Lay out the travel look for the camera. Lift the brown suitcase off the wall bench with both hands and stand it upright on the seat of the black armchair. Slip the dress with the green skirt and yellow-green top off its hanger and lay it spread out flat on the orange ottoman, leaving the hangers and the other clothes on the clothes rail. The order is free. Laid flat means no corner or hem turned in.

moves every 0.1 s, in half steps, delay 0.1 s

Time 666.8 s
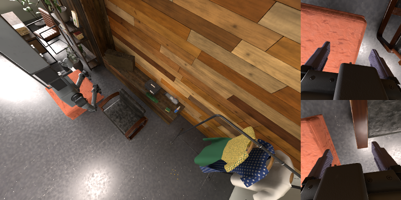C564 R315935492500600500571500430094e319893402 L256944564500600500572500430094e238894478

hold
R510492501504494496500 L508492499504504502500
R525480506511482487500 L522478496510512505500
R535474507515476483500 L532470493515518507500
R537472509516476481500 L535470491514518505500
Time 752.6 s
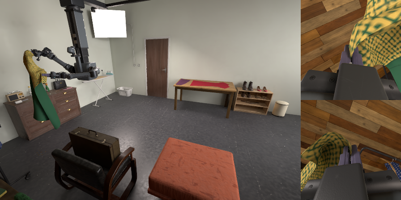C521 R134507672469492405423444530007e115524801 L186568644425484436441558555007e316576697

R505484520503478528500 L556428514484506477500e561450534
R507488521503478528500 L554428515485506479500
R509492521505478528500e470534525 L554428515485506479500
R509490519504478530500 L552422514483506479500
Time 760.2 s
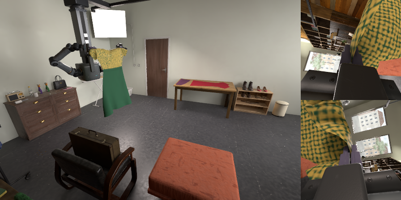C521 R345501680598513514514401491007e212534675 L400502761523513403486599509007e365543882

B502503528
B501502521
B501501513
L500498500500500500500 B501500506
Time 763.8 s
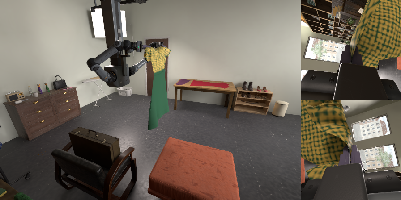C521 R505501592595513529515401493007e374534567 L547502680537513408484598508007e494543794

B537494502
B532494501
B527495501
B522497501
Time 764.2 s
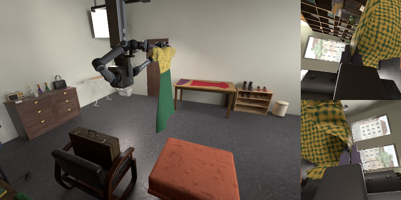C521 R520501582595513529515401493007e389534557 L561502671538513408484598507007e507543785

B517498501
B511498500
hold
B503500500
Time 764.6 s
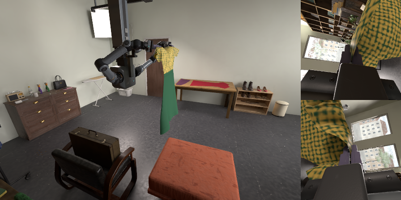C521 R526501578595513529515401493007e396534552 L568502667538513408484598507007e514543781

B506499500
B512498501
B518497501
B524497501
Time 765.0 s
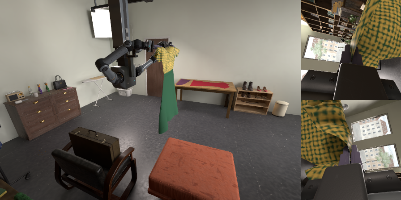C521 R528502577595513529515401493007e398534551 L570502665538513408484598507007e516543779

B529496500
B534494501
B539493501
B544493501
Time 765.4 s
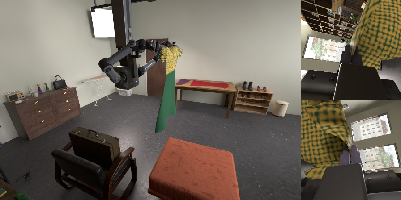C521 R539502570595513530515401493007e409534544 L580502659538513408484598507007e526543772

B548493501
B552492502
B556491502
B559491501
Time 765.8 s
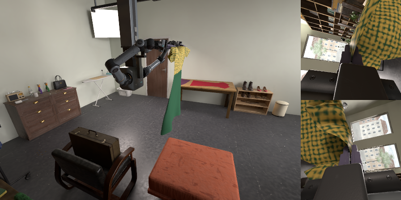C521 R557502558595513530515401493007e427534531 L598502647539513409484598507007e543543761

B562491501
B565490502
B567489502
B568489502
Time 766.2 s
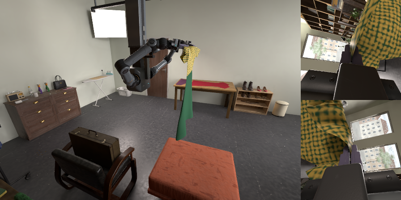C521 R581502543594513531515401493007e451535516 L621502632539513409484598507007e566543746

B569489502
B570489502
B572489502
B572489502
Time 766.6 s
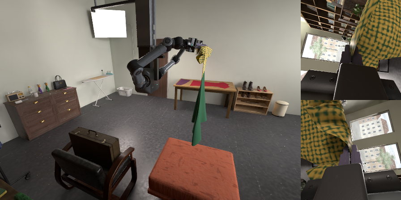C521 R608502526594513531515401494007e478534498 L647502616540513409484598507007e592543729

B570489502
B569489502
B568490502
B566490501
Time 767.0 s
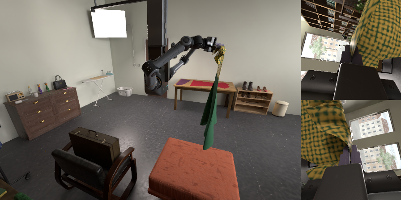C521 R635501509594513532516401494007e505534480 L674502599540513409484598507007e618543712

B563490501
B561490502
B558491502
B554492501
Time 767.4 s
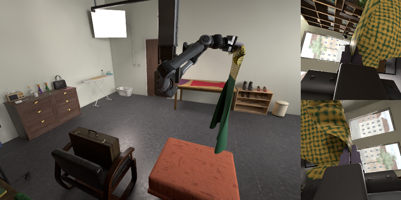C521 R660502494594513532516401494007e530534465 L699502584541513410484598507007e642543696

B550492501
B547493502
B542494501
B537494501
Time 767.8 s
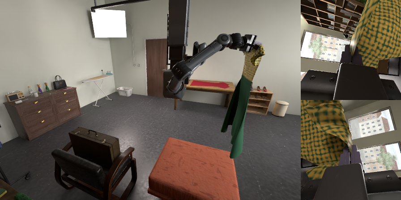C521 R680501482594513533516401494007e550534452 L719502572541513410484598507007e661543684

B531495501
B527496501
B522497500
B516497500
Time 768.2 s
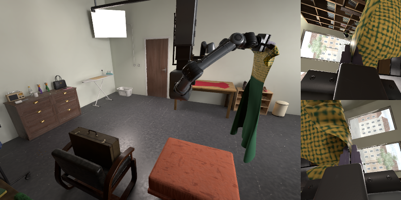C521 R693501475594513533516401494007e563534444 L731502565541513410484598507007e673543677

B510498500
hold
hold
hold
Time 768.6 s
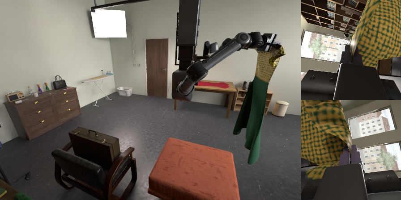C521 R697501472594513533516401494007e567534441 L735502562541513410484598507007e677543674

hold
hold
L500500500
hold
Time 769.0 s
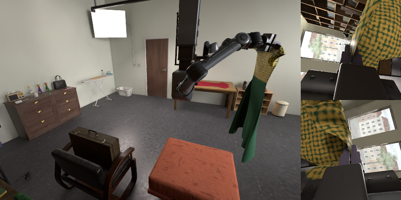C521 R697501472594513533516401494007e567534442 L735502562541513410484598507007e677543674

hold
R500500500 L500500500
R500506500e500508500 L500506500e500508500
R500518500e500518500 L500516500e500518500
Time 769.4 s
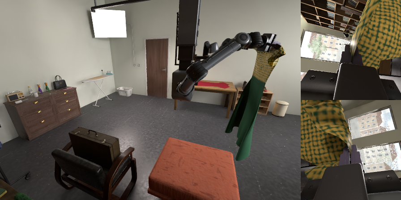C521 R697502472594513533516401494007e567534442 L735502562541513410484598507007e677543674

R501528498e500528500 L502528501e500528500
R501534498e500536500 L500536500e500536500
R500542500e498542499 L499542502e499544502
R500552500e497548497 L499550502e501548504
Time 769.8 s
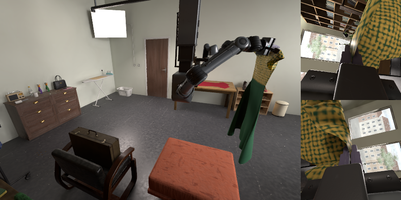C521 R697508472594513533516401494007e567540441 L735508562541513410484598507007e677549674

R500546500e499544498 L500546500e501544502
R500538500e500540500 L500538500e500540500
R500536500e499538502 L500536500e500538500
R501540498e500540500 L499540502e500540500
